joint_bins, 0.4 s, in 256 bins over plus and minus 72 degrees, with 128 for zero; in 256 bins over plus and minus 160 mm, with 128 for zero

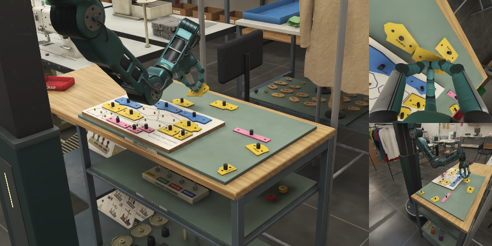R joints -14 34 91 32 -108 91, 584 164 101, 38 -6 -92, 33 -93 19, 7, tips 0 -12 152, 10 5 152, -10 6 152. Torso joints 635. Base. Camera -480 -1097 725, 56 71 -42, 77 -64 -5

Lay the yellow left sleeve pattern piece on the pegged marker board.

121 123 129 151 127 179 0 128 128 128 128 128 128 128 128 128 128 128 128 128
